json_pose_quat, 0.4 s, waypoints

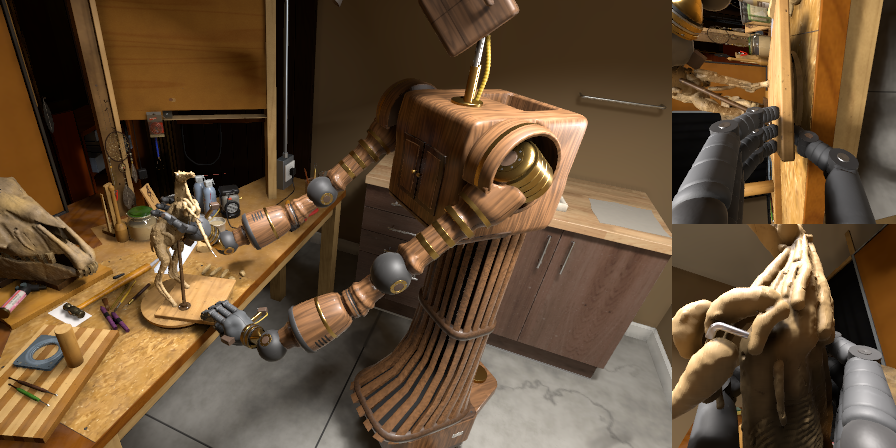R 796 -217 294, 70 22 68, 24 -97 6, 35, tips 0 -22 144, 23 31 146, 0 31 146, -23 30 145. L 711 -58 34, 52 -83 -19, -10 16 -98, 9, tips 0 14 144, 23 -13 146, 0 -13 146, -23 -13 146. Camera 757 821 844, -36 -79 -50, -92 38 7
{"right": {"position": [0.796, -0.217, 0.294], "rotation": [0.100, -0.391, -0.077, -0.912], "gripper": 0.035, "thumb": [0.000, -0.022, 0.144], "index": [0.023, 0.031, 0.146], "middle": [0.000, 0.031, 0.146], "ring": [-0.023, 0.030, 0.145]}, "left": {"position": [0.711, -0.058, 0.034], "rotation": [0.176, -0.214, 0.742, -0.610], "gripper": 0.009, "thumb": [0.000, 0.014, 0.144], "index": [0.023, -0.013, 0.146], "middle": [0.000, -0.013, 0.146], "ring": [-0.023, -0.013, 0.146]}}

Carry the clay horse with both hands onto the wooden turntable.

{"right": {"position": [0.797, -0.218, 0.294], "rotation": [0.101, -0.390, -0.075, -0.912], "gripper": 0.105, "thumb": [0.000, -0.061, 0.145], "index": [0.023, 0.062, 0.147], "middle": [0.000, 0.062, 0.147], "ring": [-0.023, 0.061, 0.147]}, "left": {"position": [0.711, -0.059, 0.031], "rotation": [0.173, -0.216, 0.745, -0.607], "gripper": 0.000, "thumb": [0.000, -0.013, 0.130], "index": [0.023, 0.002, 0.140], "middle": [0.000, 0.002, 0.140], "ring": [-0.023, 0.003, 0.139]}}
